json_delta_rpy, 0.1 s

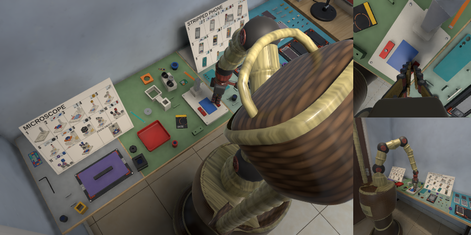R 377 -309 851, -1 0 -100, 51 -86 0, 6. Base. Camera 42 404 2092, 29 -35 -89, -73 -68 3

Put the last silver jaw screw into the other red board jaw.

{"arm": {"position": {"x": -0.3, "y": -1.1, "z": 0.0}, "rotation": {"roll": 0.1, "pitch": 0.0, "yaw": -12.7}, "grip": 0.00}}
